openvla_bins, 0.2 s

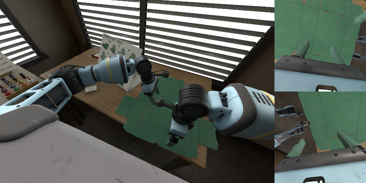R 148 164 423, -1 66 75, 37 -69 62, 110. L 105 33 554, 39 72 57, -37 69 -62, 70. Base. Head 22 48. Camera 537, 0 -67 -74

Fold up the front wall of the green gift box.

128 148 150 128 128 128 255 128 128 128 128 128 128 162 128 128 128 128 128
